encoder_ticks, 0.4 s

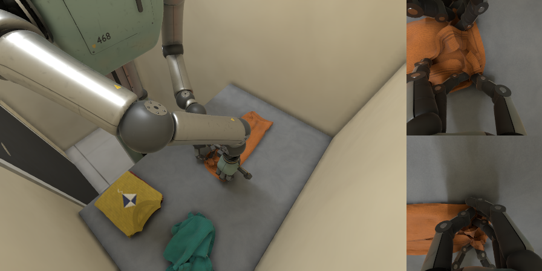R joints 71 -11 -124 60 -55 -2 -105, 460 72 21, -1 -1 -100, 1 -100 1, 1, tips 0 -6 144, 23 -6 144, 0 12 147, -23 0 145. L joints -22 10 -33 110 19 -65 82, 346 73 19, 32 -13 -94, -38 -93 0, 1, tips 0 2 143, 23 -83 143, 0 -16 145, -23 -90 138. Torso joints 906. Base. Camera 613 -236 785, -39 42 -82, 75 66 -2
2857,1921,632,2727,1422,2030,858,1,0,-6,144,23,-6,144,0,12,147,-23,0,145,1797,2164,1674,3304,2268,1306,2982,1,0,2,143,23,-83,143,0,-16,145,-23,-90,138,906,0,0,2048

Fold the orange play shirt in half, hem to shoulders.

2849,1928,679,2727,1386,2003,839,0,0,4,139,23,-6,144,0,3,144,-23,-3,144,1769,2170,1691,3335,2254,1324,2987,0,0,-8,138,23,-78,145,0,-2,139,-23,-83,142,907,0,0,2048
